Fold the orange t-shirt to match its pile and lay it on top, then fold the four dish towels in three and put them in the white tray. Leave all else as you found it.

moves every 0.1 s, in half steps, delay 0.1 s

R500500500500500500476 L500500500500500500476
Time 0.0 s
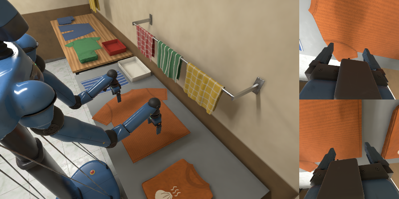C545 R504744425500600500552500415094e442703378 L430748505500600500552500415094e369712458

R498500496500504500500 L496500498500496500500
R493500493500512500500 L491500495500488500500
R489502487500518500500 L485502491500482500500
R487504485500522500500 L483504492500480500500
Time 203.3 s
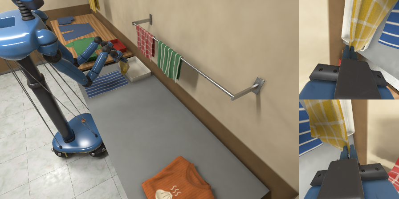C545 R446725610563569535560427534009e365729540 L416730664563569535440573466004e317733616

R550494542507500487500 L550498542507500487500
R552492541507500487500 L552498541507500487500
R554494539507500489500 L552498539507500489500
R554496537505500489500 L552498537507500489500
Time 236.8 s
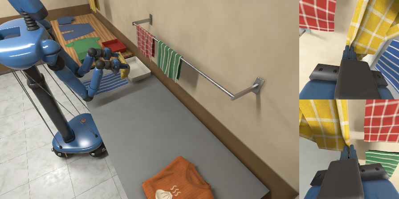C545 R454704553581537545532407518008e367751516 L430701595581537545467593482002e333740585

hold
R502490502504500496500 L502490502505500491500
R504480504505500489500 L507482505508500483500
R504474504507500487500 L511476507512500477500
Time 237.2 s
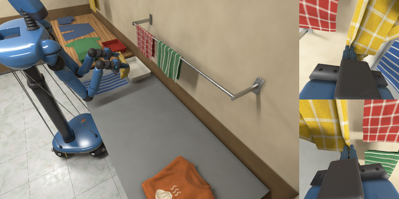C545 R454702554582533546529406517008e367751516 L431699595583531546473595485002e332741585

R507470505509500485500 L511470507515500472500
R509466507510500481500 L511468507517500468500
R509464507510500481500 L511466507517500468500
R509462507512500481500 L511466507519500468500
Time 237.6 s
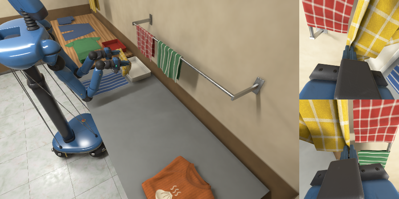C545 R456694555586519548516402510008e365751515 L433692597587506549495600497002e327744587

R509462507512500481500 L511464507519500468500
R507466505510500481500 L509466507517500468500
R507470505508500483500 L509470505515500470500
R507472505509500485500 L506474503514500477500
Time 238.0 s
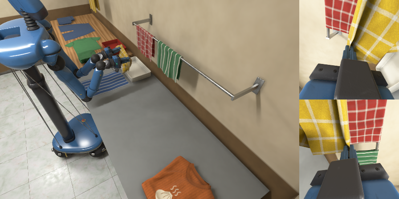C545 R458687556587503549502400502007e364752515 L436685598585479548519598510002e325746589

R504476504507500489500 L504480504512500481500
R500488502503500494500 L502490502
L500496500502500496500
hold
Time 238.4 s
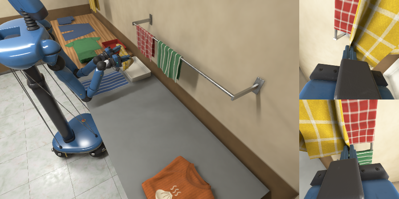C545 R459684557587496549497400498007e364752515 L437682599583469546527595515002e325746590

hold
hold
hold
R502500500 L502500502
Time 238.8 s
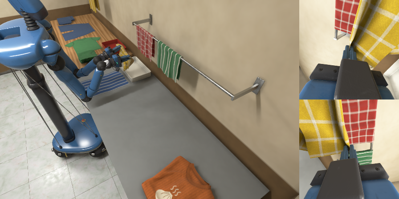C545 R459684557587496549497400498007e364752515 L437682599583469546527595515002e325746590

R504500502 L504500504
R504500502
L500500500
hold
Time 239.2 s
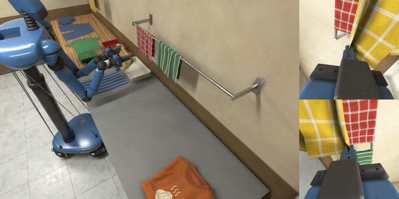C545 R459684557587496549497400498007e364752516 L437683599583469547527595515002e325746590

hold
hold
L500500500
hold
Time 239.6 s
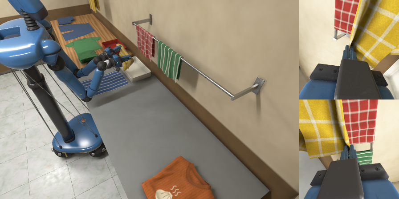C545 R459684557587496549497400498007e364752516 L437683599583469547527595515002e325746590

hold
hold
hold
hold
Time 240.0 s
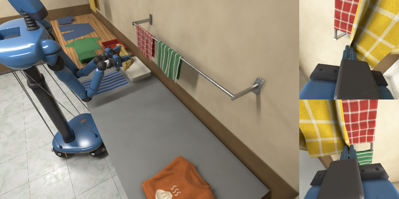C545 R459684557587496549497400498007e364752516 L437683599583469547527595515002e325746590

L498500500500500500510
hold
L500498500
hold
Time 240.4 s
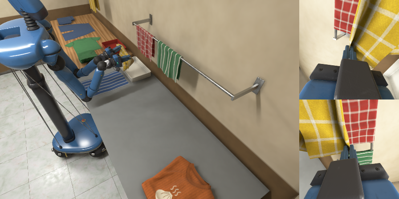C545 R459684557587496549497400498007e364752516 L437683599583469547527595515010e325746590

R500500500
hold
hold
hold
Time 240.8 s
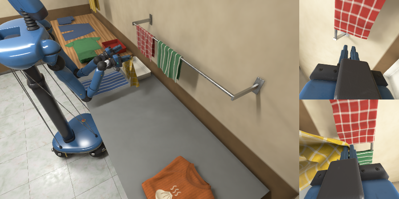C545 R459684557587496549497400498003e364752516 L437683599583469547527595515012e325746590

hold
hold
hold
hold
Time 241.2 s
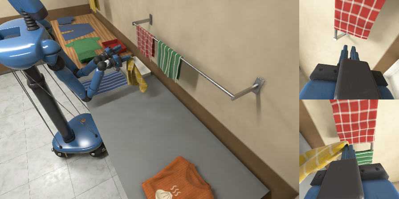C545 R459684557587496549497400498003e364752516 L437683599583469547527595515012e325746590

hold
hold
hold
hold
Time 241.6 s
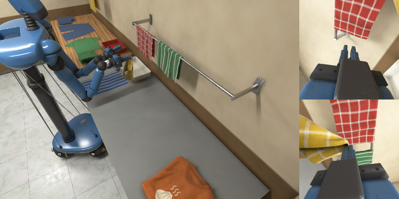C545 R459684557587496549497400498003e364752516 L437683599583469547527595515012e325746590

hold
hold
hold
hold
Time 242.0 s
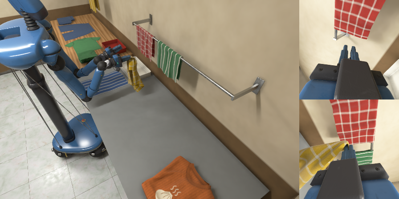C545 R459684557587496549497400498003e364752516 L437683599583469547527595515012e325746590

hold
hold
hold
hold
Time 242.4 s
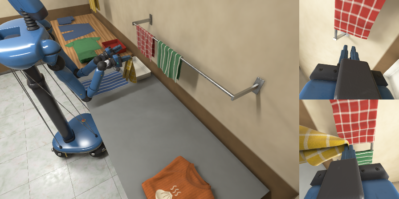C545 R459684557587496549497400498003e364752516 L437683599583469547527595515012e325746590

hold
hold
hold
hold
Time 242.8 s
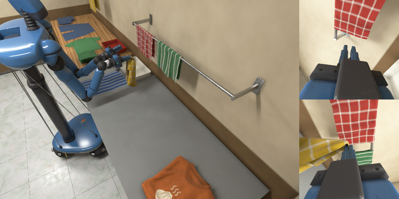C545 R459684557587496549497400498003e364752516 L437683599583469547527595515012e325746590

hold
hold
hold
hold
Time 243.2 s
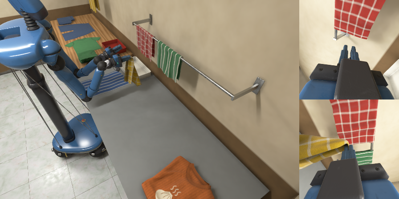C545 R459684557587496549497400498003e364752516 L437683599583469547527595515012e325746590

hold
hold
hold
hold
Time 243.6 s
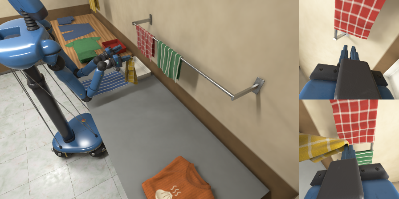C545 R459684557587496549497400498003e364752516 L437683599583469547527595515012e325746590

hold
hold
hold
hold
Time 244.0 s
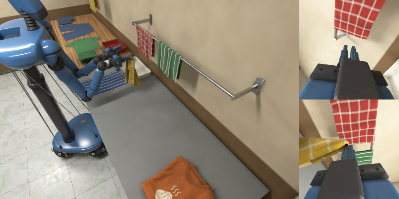C545 R459684557587496549497400498003e364752516 L437683599583469547527595515012e325746590

hold
hold
hold
hold
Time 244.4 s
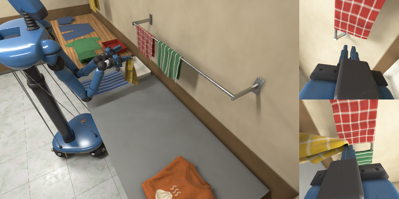C545 R459684557587496549497400498003e364752516 L437683599583469547527595515012e325746590

hold
hold
hold
hold
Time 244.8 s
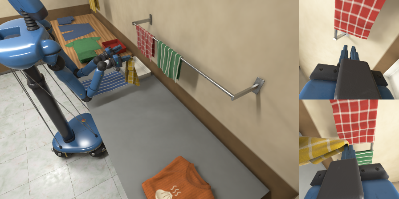C545 R459684557587496549497400498003e364752516 L437683599583469547527595515012e325746590

hold
hold
hold
hold
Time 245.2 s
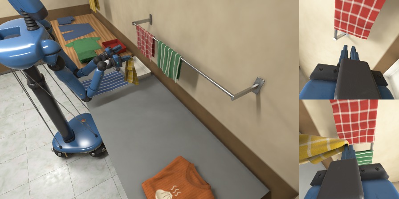C545 R459684557587496549497400498003e364752516 L437683599583469547527595515012e325746590

hold
hold
hold
hold
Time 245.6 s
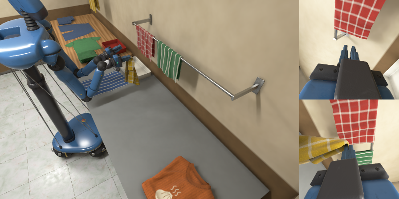C545 R459684557587496549497400498003e364752516 L437683599583469547527595515012e325746590

hold
hold
hold
hold
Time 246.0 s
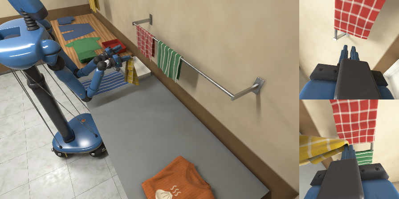C545 R459684557587496549497400498003e364752516 L437683599583469547527595515012e325746590

hold
hold
hold
hold
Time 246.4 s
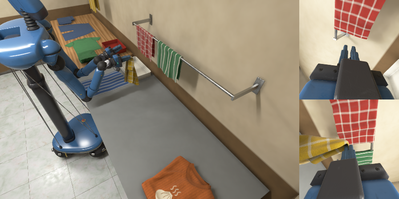C545 R459684557587496549497400498003e364752516 L437683599583469547527595515012e325746590

hold
hold
hold
hold
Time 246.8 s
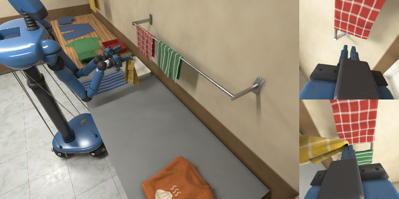C545 R459684557587496549497400498003e364752516 L437683599583469547527595515012e325746590

hold
hold
hold
hold
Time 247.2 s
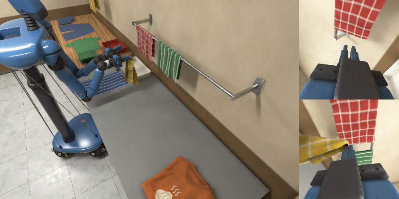C545 R459684557587496549497400498003e364752516 L437683599583469547527595515012e325746590

hold
hold
hold
hold
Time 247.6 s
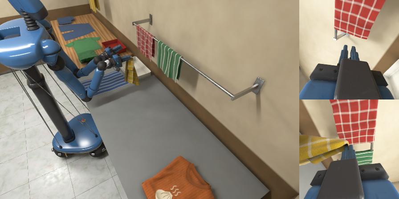C545 R459684557587496549497400498003e364752516 L437683599583469547527595515012e325746590

hold
hold
hold
hold
hold
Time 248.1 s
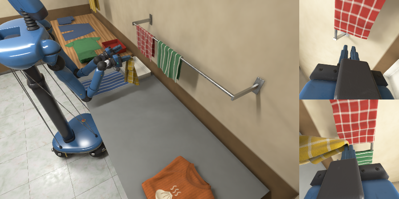C545 R459684557587496549497400498003e364752516 L437683599583469547527595515012e325746590

hold
hold
hold
hold
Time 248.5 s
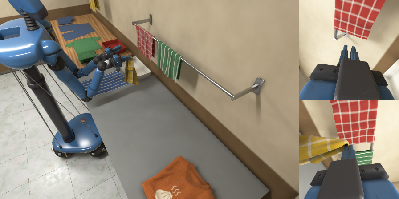C545 R459684557587496549497400498003e364752516 L437683599583469547527595515012e325746590

L498500500500500500540
L494506497494502501540
L489510493486506501540
L485512489482508500540
L481514490480508500540
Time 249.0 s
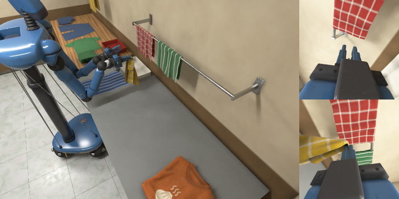C545 R459684557587496549497400498003e364752516 L435685598585473546527596505035e323747590

L481518488480510502500
L481520488478510502500
L481520488474512500500
L481522486474512500500
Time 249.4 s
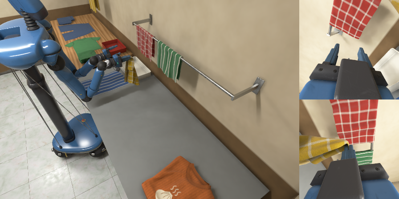C545 R459684557587496549497400498003e364752516 L431689595589482543526596486060e319749590

L478524484474512500500
L476526484472512501500
L476528484470512503500
L478528482468514503500
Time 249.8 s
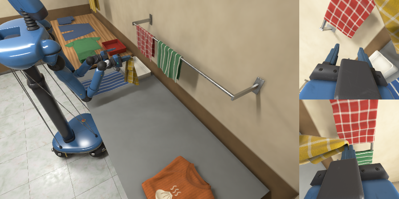C545 R459684557587496549497400498003e364752516 L426695592593492537523590463060e313751591

L478528482468514501500
L476528482468514501500
L476532482468514501500
L478532482468514501500
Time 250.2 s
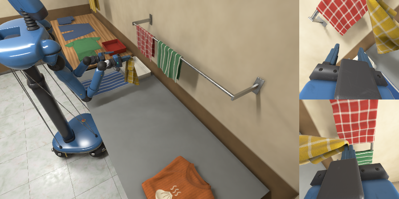C545 R459684557587496549497400498003e364752516 L421702587596501527516578440060e307753593

L480532480468512505500
L480534480469510507500
L484534475467508509500
L487536471467506509500
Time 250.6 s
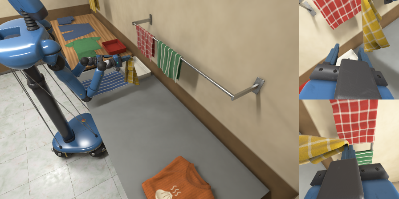C545 R459684557587496549497400498003e364752516 L416709583598511518508561421060e302754594

L489536467469506509500
L491534467471508507500
L495534464471508507500
L496534462471506509500
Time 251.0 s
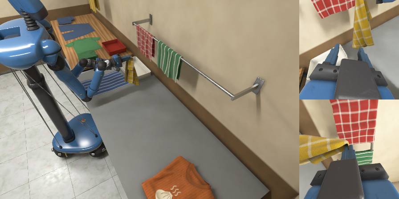C545 R459684557587496549497400498003e364752516 L414717575597521509500541409060e299755595

L496532462471506509500
L498532462472506507500
L501530464474506506500
L499528466476506506500
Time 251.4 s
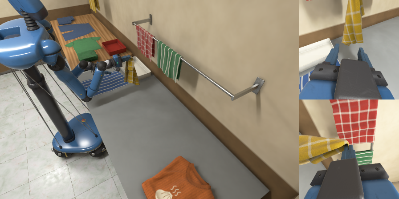C545 R459684557587496549497400498003e364752516 L414725567596527500494520402060e299755595

L499526468478506506500
L501526470480506504500
L502522474482504504500
L500518478484504505500
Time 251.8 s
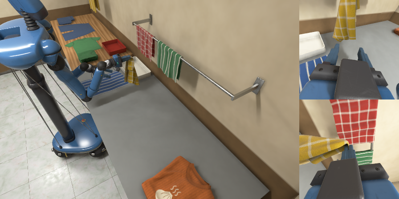C545 R459684557587496549497400498003e364752516 L414730560595530492490504401060e298755595

L501510486
L500502496
hold
hold
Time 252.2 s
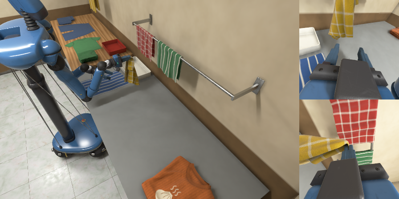C545 R459684557587496549497400498003e364752516 L414732558594531489489500401060e298755595

hold
L500500500
R500500500e492494497 Le494492503
Re484488496 Le490484505
R498500500e477484492 Le487478507
Re473480492 L498502500e485476507
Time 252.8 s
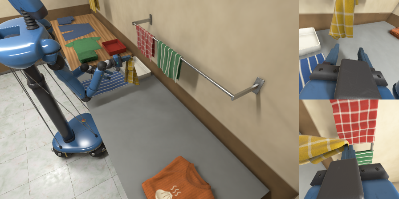C545 R460684557587496549497400498003e361749515 L414732558594531490489500401060e296752596

Re471476491 Le485472507
R500502500e469472491 L500502500e485468507
Re467470489 Le485464507
Re467468489 Le485462507
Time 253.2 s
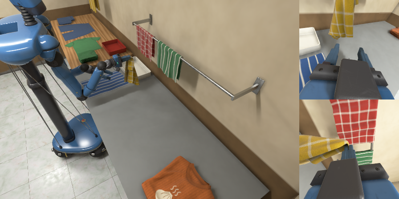C545 R459684557587496549497400498003e354743513 L414732558594531489489500401060e293745597

Re469466491 Le485462507
Re471466491 Le487462507
Re471464491 L500498500e488462505
Re473464492 Le488460505
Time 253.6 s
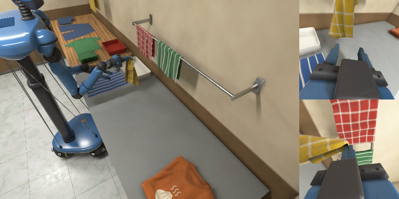C545 R459684557587496549497400498003e348736511 L414732558594531490489500401060e290736599

Re477466492 Le490464505
R500498500e481472494 Le492470505
Re486476495 Le494476503
Re490482497 L500498500e496482502
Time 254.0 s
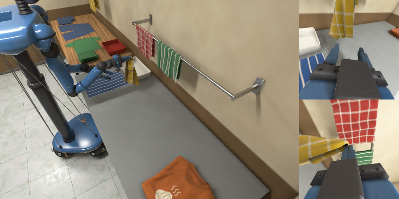C545 R459684557587496549497400498003e343729509 L414732558594531490489500401060e289729599

Le498488502
hold
hold
L498498500
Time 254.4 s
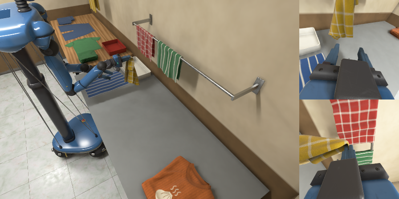C545 R459684557587496549497400498003e342727509 L414732558594531490489500401060e288727600

R498498502500504502500 L495498509500500498500
R496498504498508504500 L491498515
R495500509497512506500 L488498521498502498500
R495500511499514506500 L486500525
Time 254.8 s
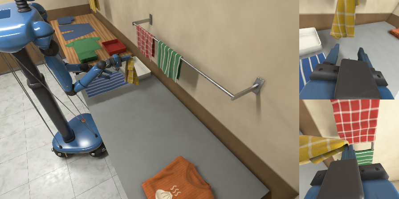C545 R459684558590500544500400500003e343727510 L413732561595530489488500401060e285728601

R495500511499514506500 L489502529500500496500
R495500511497516506500 L489500529500502496500
R493500511497516508500 L491500529500502496500
R493500513499518508500 L491500531
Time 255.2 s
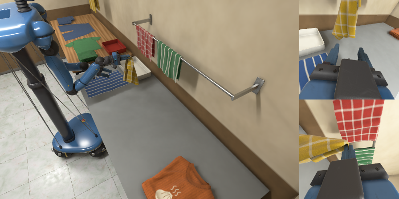C545 R458685561594505533505400501003e344727511 L410732568595528487487500401060e280728603

R493500515499520508500 L493500531500502496500
R492502517497518508500 L495500531500502496500
R490502519497520508500 L495500531500502496500
R490500519497520508500 L497500528
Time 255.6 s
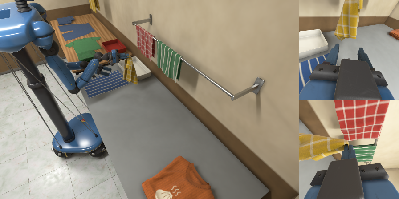C545 R456685564598512518511401501003e348727515 L409732575596525486485500401060e276727604

R490500519499522510500 L500500526500500498500
R490502521499524510500 L502500526
R488502523501524510500 L507502528
R488502523501522510500 L509502527
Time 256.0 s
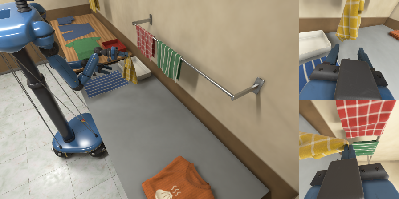C545 R453685569598519501519402499003e353725524 L409732581596524486485500401060e275727603

R488502523501522508500 L511500527
R488500523501522508500 L510500525
R488500523501520508500 L512500523
R488502523501520508500 L514500521
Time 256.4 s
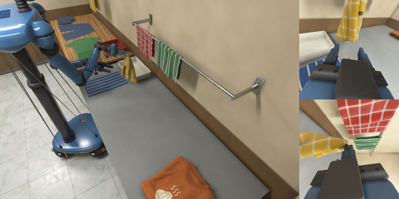C545 R451686574596525485524403495003e357721534 L412733586596524486485500401060e276727602

R488502523501518508500 L514500519
R488500521501516508500 L514500517
R490500517501514506500 L513500515
R491500515500512504500 L511500513
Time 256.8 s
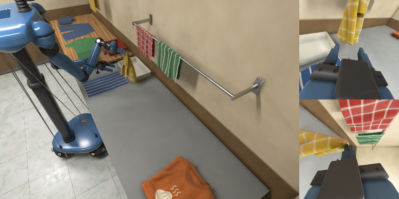C545 R448686579591530473529405491003e360718542 L415733590596524486485500401060e279727602

R495500509
hold
hold
hold
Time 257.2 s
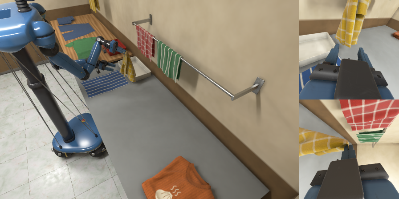C545 R447686580590531470529405490003e360717544 L416733591596524486485500401060e280728602

hold
hold
hold
hold
